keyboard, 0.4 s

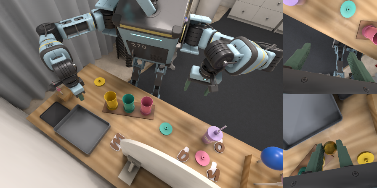R -302 658 403, -1 100 0, -69 0 72, 28. L 267 523 365, 1 100 0, -96 1 28, 80. Base. Camera 814, 3 84 54, 100 -4 0

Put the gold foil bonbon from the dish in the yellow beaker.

R> d89 r6 w17 k1 x3
